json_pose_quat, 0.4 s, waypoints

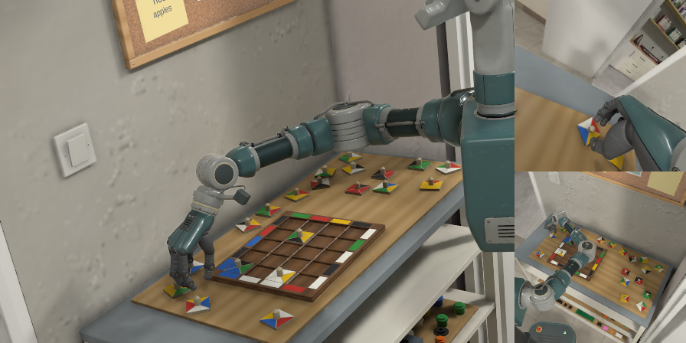R 659 -7 901, -1 1 -100, 58 81 0, 28, tips 15 26 125, 24 68 126, 6 68 125, -10 41 66, -22 40 59. Base. Camera 43 1323 1691, 30 -88 -37, -95 -26 -16
{"arm": {"position": [0.659, -0.007, 0.901], "rotation": [0.007, -0.305, -0.952, -0.003], "gripper": 0.028, "thumb": [0.015, 0.026, 0.125], "index": [0.024, 0.068, 0.126], "middle": [0.006, 0.068, 0.125], "ring": [-0.010, 0.041, 0.066], "little": [-0.022, 0.040, 0.059]}, "base": [0.000, 0.000, 0.000]}

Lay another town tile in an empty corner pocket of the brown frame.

{"arm": {"position": [0.672, 0.001, 0.891], "rotation": [0.002, -0.346, -0.938, -0.001], "index": [0.023, 0.068, 0.126], "ring": [-0.010, 0.040, 0.065], "little": [-0.021, 0.040, 0.059]}, "base": [-0.001, 0.000, 0.000]}
